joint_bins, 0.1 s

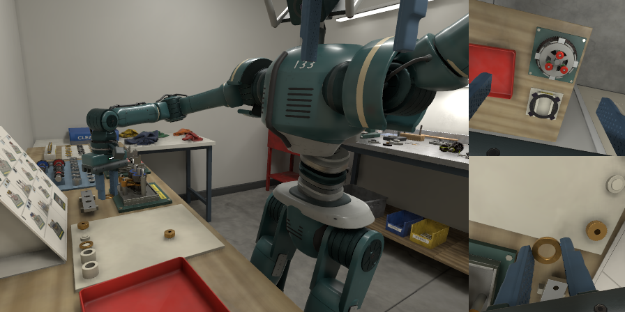R joints 64 53 -72 92 75 -87 96, 486 -303 86, 0 0 -100, 86 50 0, 29. L joints 5 126 29 117 -43 98 -141, 289 300 433, 0 0 -100, 0 100 0, 110. Torso joints 476. Base. Camera 564 515 379, -50 -83 -23, -86 51 3

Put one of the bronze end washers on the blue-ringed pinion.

126 142 131 138 132 128 124 3 128 128 128 128 128 128 128 255 128 128 128 128
